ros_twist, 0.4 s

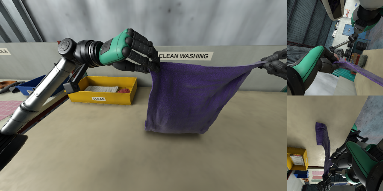R 417 -252 1201, 32 90 -30, -33 -20 -92, 0, tips 14 41 124, 23 50 126, 3 50 126, -13 47 122, -28 49 110. L 411 8 1187, 22 -87 -44, 59 48 -65, 0, tips 14 -36 125, 19 -53 126, 4 -50 126, -13 -47 122, -28 -49 110. Base. Head 6 24. Camera 171 9 1267, 82 9 -56, 10 -100 -2

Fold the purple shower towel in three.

right_twist: {linear: {x: -0.061, y: -0.001, z: -0.073}, angular: {x: -0.04, y: 0.05, z: 0.12}}
right_gripper: {position: 0.000}
right_thumb: {thumb_x: 0.000, thumb_y: 0.000, thumb_z: 0.000}
right_index: {index_x: 0.000, index_y: 0.000, index_z: 0.000}
right_middle: {middle_x: 0.000, middle_y: 0.000, middle_z: 0.000}
right_ring: {ring_x: 0.000, ring_y: 0.000, ring_z: 0.000}
right_little: {little_x: 0.000, little_y: 0.000, little_z: 0.000}
left_twist: {linear: {x: -0.060, y: -0.001, z: -0.072}, angular: {x: 0.04, y: 0.05, z: 0.11}}
left_gripper: {position: 0.000}
left_thumb: {thumb_x: 0.000, thumb_y: 0.000, thumb_z: 0.000}
left_index: {index_x: 0.000, index_y: 0.000, index_z: 0.000}
left_middle: {middle_x: 0.000, middle_y: 0.000, middle_z: 0.000}
left_ring: {ring_x: 0.000, ring_y: 0.000, ring_z: 0.000}
left_little: {little_x: 0.000, little_y: 0.000, little_z: 0.000}
cmd_vel: {linear: {x: 0.000, y: 0.000}, angular: {z: 0.000}}
head: {pan: 0.00, tilt: 0.00}
